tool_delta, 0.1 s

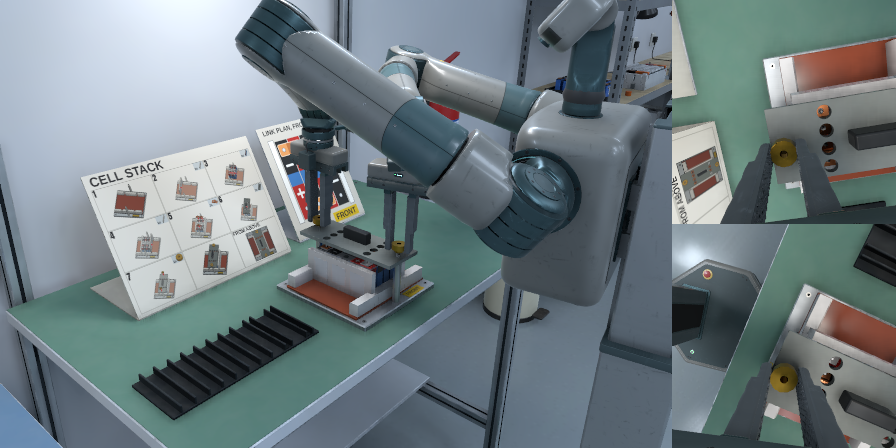R 129 519 1095, 0 100 -1, -90 0 44, 29. L -33 523 1237, 0 100 1, 73 0 -68, 27. Base. Camera 1510, 0 40 92, 100 -1 0

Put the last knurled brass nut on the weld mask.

R500500507500500500490 L499500503500500500473 B500500500
